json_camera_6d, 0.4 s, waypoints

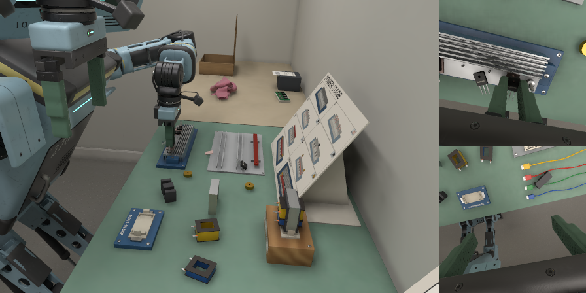R -191 -49 491, -4 90 44, -7 43 -90, 110. L -152 -15 1084, -5 90 44, -7 44 -90, 16. Base. Camera 523, 5 -90 -44
{"right": {"position": [-0.191, -0.049, 0.491], "rotation": [0.996, 0.073, -0.047, -0.074, 0.434, -0.898], "gripper": 0.110}, "left": {"position": [-0.152, -0.015, 1.084], "rotation": [0.996, 0.075, -0.044, -0.073, 0.435, -0.897], "gripper": 0.016}, "base": [0.000, 0.000, 0.000]}

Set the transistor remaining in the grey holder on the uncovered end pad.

{"right": {"position": [-0.192, -0.049, 0.491], "rotation": [0.996, 0.073, -0.047, -0.074, 0.434, -0.898], "gripper": 0.110}, "left": {"position": [-0.151, -0.010, 1.088], "rotation": [0.997, 0.068, -0.048, -0.072, 0.433, -0.898], "gripper": 0.014}, "base": [0.000, 0.000, 0.000]}
